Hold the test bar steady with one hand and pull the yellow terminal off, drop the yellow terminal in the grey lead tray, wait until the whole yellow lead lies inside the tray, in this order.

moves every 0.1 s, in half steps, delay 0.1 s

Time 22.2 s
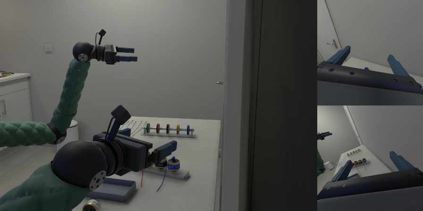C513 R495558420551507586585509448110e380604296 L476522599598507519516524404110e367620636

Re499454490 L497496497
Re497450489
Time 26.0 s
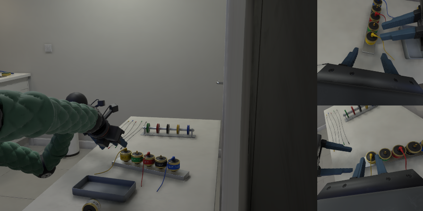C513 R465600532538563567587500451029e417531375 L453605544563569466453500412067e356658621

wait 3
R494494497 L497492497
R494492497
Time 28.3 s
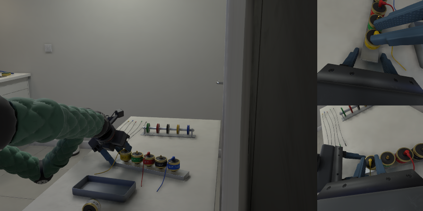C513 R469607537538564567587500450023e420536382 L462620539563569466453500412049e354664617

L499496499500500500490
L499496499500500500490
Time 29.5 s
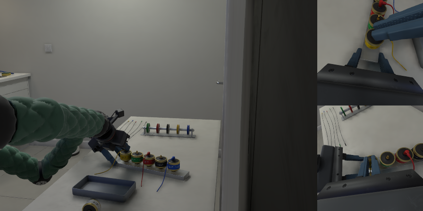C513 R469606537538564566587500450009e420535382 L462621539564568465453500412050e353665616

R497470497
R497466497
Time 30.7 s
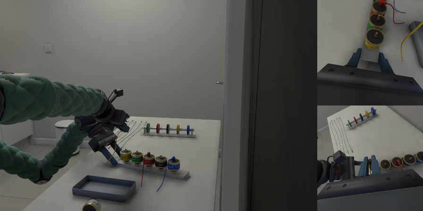C513 R469588538538564567587500450009e416526381 L462621539564569466453500412050e353664617

hold
hold
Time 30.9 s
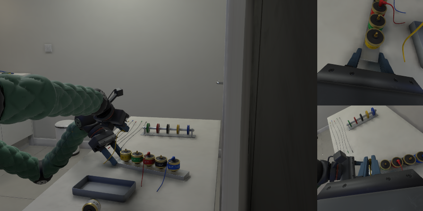C513 R469588538538564567587500450009e416526381 L462621539564569466453500412050e353664617

hold
hold
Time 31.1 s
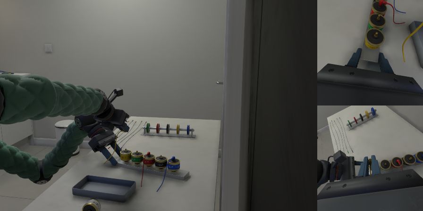C513 R469588537538564567587500450009e416526381 L462621539564569466453500412050e353664617

hold
hold
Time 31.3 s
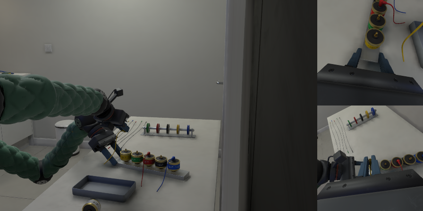C513 R469588537538564567587500450009e416526381 L462621539564569466453500412050e353664617

hold
R497484486494510497500 L499496499500500500520
R498472474490520496500
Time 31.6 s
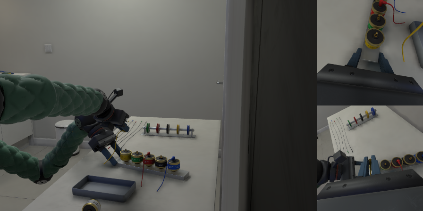C513 R469588537539564566586500449009e415524381 L462621539564569466453500412050e353664617

R496468465487524493500e473442518
R498472455485528493500e468440519
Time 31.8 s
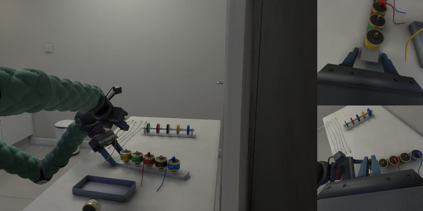C513 R469585534546566560581496442009e411517382 L463621539564569466453500412070e353664617

R500476448485530493500e470446518
R500484442485530493500e471452516 L496494498
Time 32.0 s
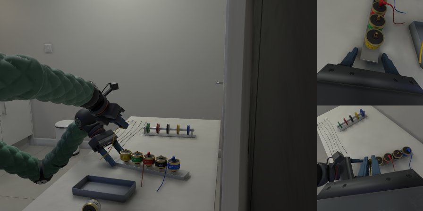C513 R469582529554567551575490434009e407510383 L462621539564569466453500412070e353664617

R501488435485532493500e473456515 L489480503
R499494432485532493500e474460516 L480464508
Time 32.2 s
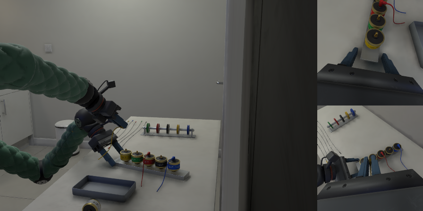C513 R469581522561568541567484427009e403504383 L462620539563569466453500412070e354664617

R500496431483532491500e474462519 L473450512
R497498431483532491500e477466522 L469442514
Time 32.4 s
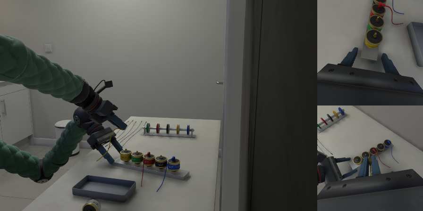C513 R469580515567568529557478421009e400499384 L460616541563569466453500412070e354662618

R499498429485532493500e478470524 L463432516
R499500429485532493500e481474526 L461428518
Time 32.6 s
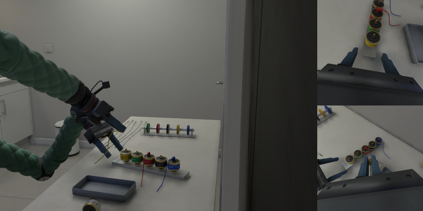C513 R469580508572567517546472416009e397494385 L456609543564569466453500412070e356658620

R499508432485530493500e485480531 L466434516
R497516433485530493500 L469438514
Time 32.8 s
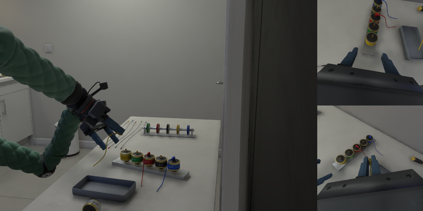C513 R470581500575566505536466413009e394491387 L452602545564569466453500412070e357655622

R497524439485528493500 L473448509
R497528448486526494500 L477460508
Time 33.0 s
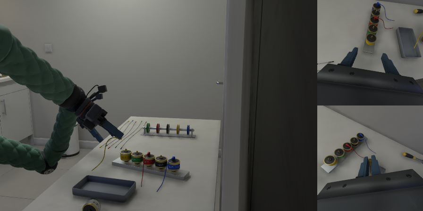C513 R470583493577564493525460412009e393490390 L449596546564569466453500412070e359652624

R497528459490520496500 L487478504
R498526469492516497500
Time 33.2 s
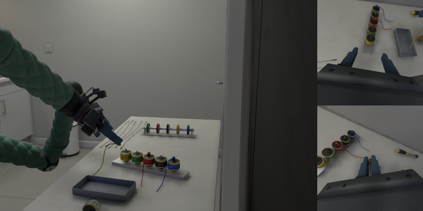C513 R470586488577561483516456412009e393490392 L447593547564569466453500412070e359650625

R498516483 L499496499
hold
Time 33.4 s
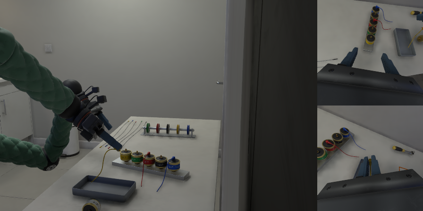C513 R470589486577560478512453412009e393490394 L447593547563569466453500412070e359650625

hold
R497496497
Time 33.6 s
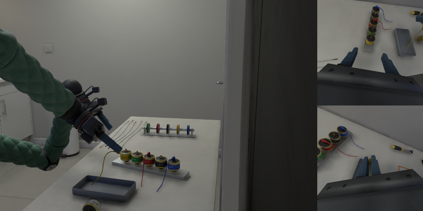C513 R470590485577560478512453413009e393490394 L447592547563569466453500412070e359650625

hold
hold
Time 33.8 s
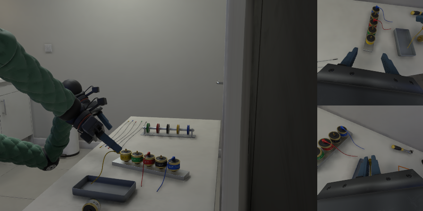C513 R470589485577560478512453413009e393490394 L447592547563569466453500412070e359650625

hold
hold
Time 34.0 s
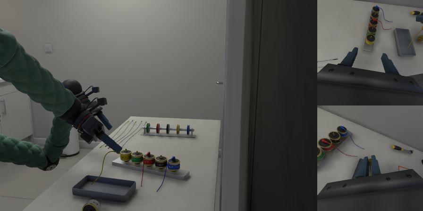C513 R470590485577560478512453413009e393490394 L447592547563569466453500412070e359650625

hold
hold
R500516497e512514516
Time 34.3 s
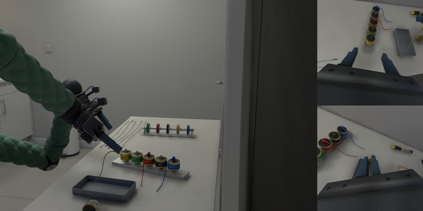C513 R470590485577560478512453413009e393490394 L447592547563569466453500412070e359650625

R504536499e521524522
R507546499e529532522
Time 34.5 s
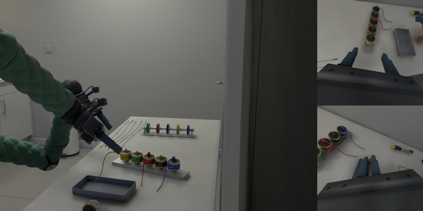C513 R470592485577560478512453412009e395492396 L447592547563569466453500412070e359650625

R510552499e532538519
R509554497e531538520
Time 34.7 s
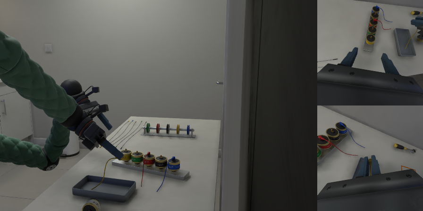C513 R471598485577560478512453413009e397495397 L447592547563569466453500412070e359650625

R507550499e529538519
R507542499503500500500e527534516
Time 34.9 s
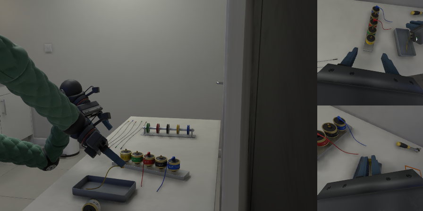C513 R473604485577560478512453413009e400498399 L448593547563569466453500412070e359650625

R507536499
R504526499
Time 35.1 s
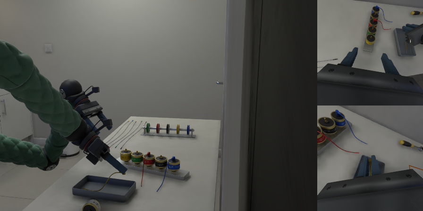C513 R474609485576561478512454412009e402500400 L447592547563569466453500412070e359650625

R503520497500500500515
R500510497500500500513
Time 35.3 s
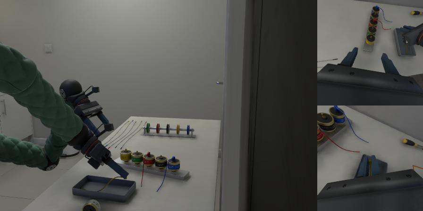C513 R474612485576561478512454412009e403502400 L447592547563569466453500412070e359650625

hold
hold
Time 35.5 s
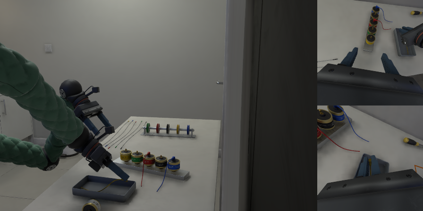C513 R474613485576561478512454412019e403502400 L447593547563569466453500412070e359650625

R499496499
hold
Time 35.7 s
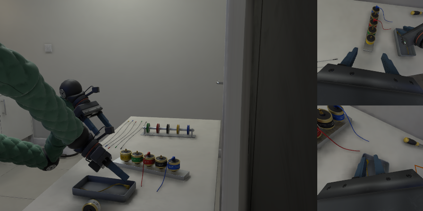C513 R474613485576561478512454412022e403502400 L447592547563569466453500412070e359650625

hold
hold
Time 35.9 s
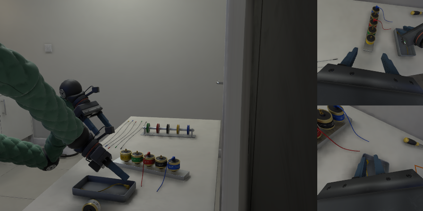C513 R475613485576561478512454412022e403502400 L447592547563569466453500412070e359650625

hold
hold
